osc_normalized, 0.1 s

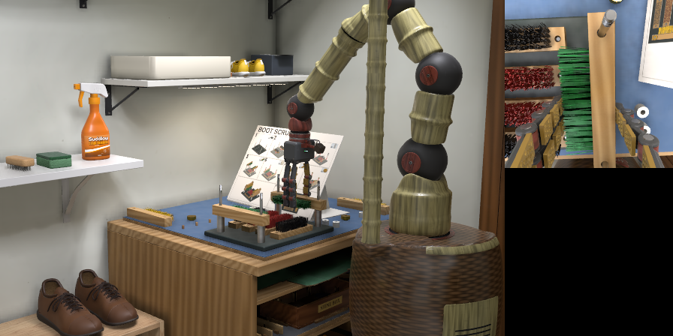R 399 175 105, 1 1 -100, 39 -92 0, 62. Base. Camera -1406 1107 541, 91 -39 -17, -40 -92 1

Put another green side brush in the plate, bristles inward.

[-0.002, -0.001, -0.003, 0.000, 0.000, 0.000, 0.21, 0.000, 0.000, 0.000]
